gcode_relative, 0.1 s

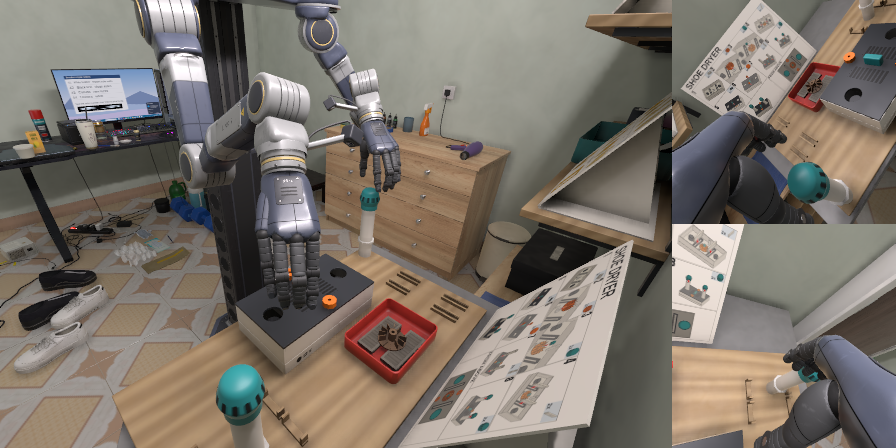R 588 -300 250, -1 0 -100, 83 -55 -1, 89, tips 15 -4 125, 21 102 125, 4 99 125, -13 99 122, -27 97 106. L 410 89 240, 0 0 -100, -91 42 0, 86, tips 15 4 124, 21 -95 127, 4 -98 125, -12 -99 121, -28 -99 105. Base. Camera 864 -536 529, -59 65 -48, 73 69 4

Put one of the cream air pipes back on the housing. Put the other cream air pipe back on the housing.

T1 G91 G1 X9.5 Y-22.9 Z0.2 A0.2 B0.0 C4.6 S85.4
T1 M100 (index) 0.5 1.0 -0.1
T2 G91 G1 X0.0 Y0.0 Z0.0 A0.0 B0.0 C0.0 S90.2
T2 M100 (thumb) 0.0 2.2 -0.4
T2 M100 (index) 0.5 1.6 -0.1
T2 M100 (little) 0.4 -0.5 -0.9
